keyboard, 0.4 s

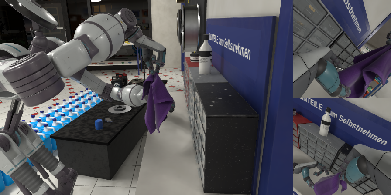R 28 211 1034, 3 99 15, 100 -4 7, 0, tips 18 49 153, 28 66 156, 9 56 78. L 56 431 1104, -25 17 -95, -95 15 27, 50, tips 22 -10 154, 21 -106 154, 9 -55 93. Camera 1422, -1 31 95, 100 5 0

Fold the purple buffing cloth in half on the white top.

L> a2 f2 s6
